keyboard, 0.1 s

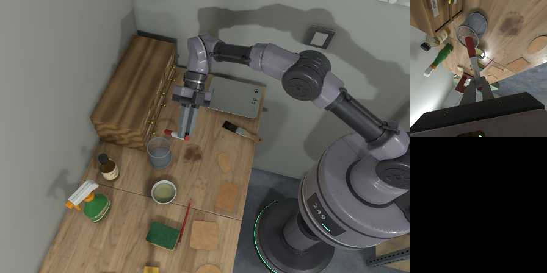R -10 851 489, -16 63 -76, 83 50 24, 15. Camera 1069, 5 87 49, 100 -6 0

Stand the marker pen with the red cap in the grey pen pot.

> a6 r4 s3 k2 e3 l2 x15
